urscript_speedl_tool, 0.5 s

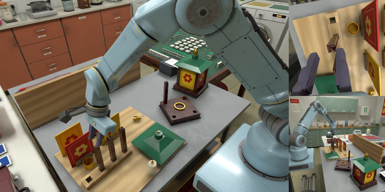R -173 471 418, -24 94 -24, -72 -1 69, 30. Base. Camera 665, -1 60 80, 100 2 0

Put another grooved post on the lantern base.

speedl(in_tool([0.004, -0.003, 0.012, 0.00, 0.00, 0.00]), a=5)
rq_move(149)
set_base([0.000, 0.000, 0.000])
